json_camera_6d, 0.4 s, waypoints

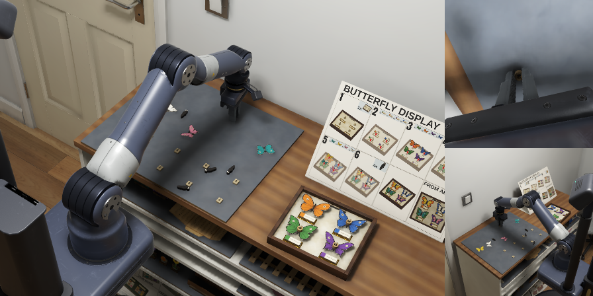R 37 -101 2058, -3 69 72, -45 64 -63, 14. Base. Camera 1443, 3 -69 -72
{"arm": {"position": [0.037, -0.101, 2.058], "rotation": [0.894, 0.343, -0.290, -0.448, 0.638, -0.626], "gripper": 0.014}, "base": [0.000, 0.000, 0.000]}

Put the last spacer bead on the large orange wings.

{"arm": {"position": [0.058, -0.105, 2.004], "rotation": [0.894, 0.343, -0.289, -0.448, 0.639, -0.625], "gripper": 0.000}, "base": [0.000, 0.000, 0.000]}
